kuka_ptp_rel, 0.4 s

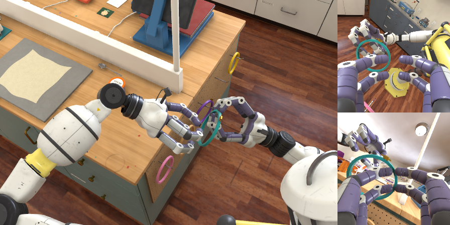R joints 47 14 -58 101 -12 17 126, 637 248 959, 11 87 47, 82 -34 45, 5, tips 30 -15 210, 29 15 210, -29 15 210, -29 -16 210. L joints -33 103 49 117 -22 67 -127, 504 306 999, -7 -86 -51, -89 -18 42, 28, tips 29 27 210, 29 -27 211, -29 -27 211, -29 27 211. Torso joints 384. Camera -74 308 2016, 55 9 -83, 10 -99 -4

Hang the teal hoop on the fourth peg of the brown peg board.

R: PTP_REL {A1 0.74, A2 5.83, A3 0.03, A4 -1.54, A5 -4.97, A6 0.26, A7 -6.88}
R: GRIP(0.0)
L: PTP_REL {A1 0.07, A2 -0.15, A3 -0.01, A4 -0.15, A5 -0.04, A6 0.27, A7 -0.03}
